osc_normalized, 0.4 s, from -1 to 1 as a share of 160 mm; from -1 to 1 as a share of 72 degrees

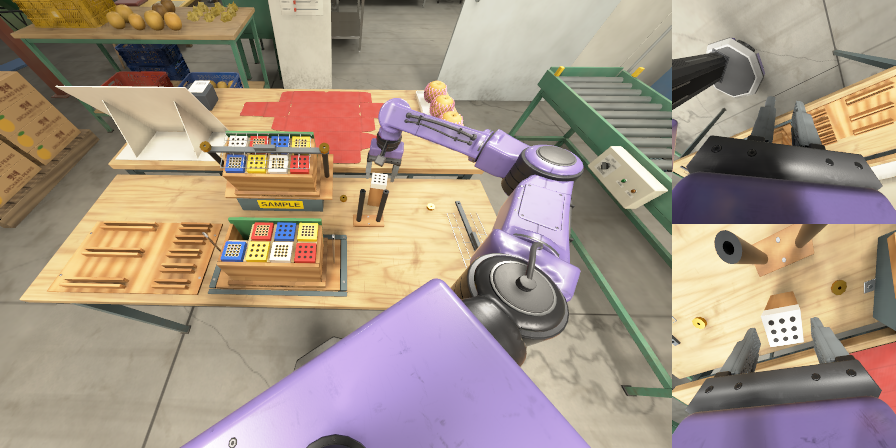R 508 -444 128, 0 0 -100, 66 75 0, 72. L 309 384 322, 0 0 -100, 94 35 0, 26. Base. Head -31 57. Camera 111 -36 665, 47 -28 -83, -51 -86 0

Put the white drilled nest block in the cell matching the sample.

[-0.001, 0.000, -0.035, 0.000, 0.000, 0.000, -0.52, 0.000, 0.000, 0.000, 0.000, 0.000, 0.000, 0.45, 0.000, 0.000, 0.000, 0.000, 0.000]
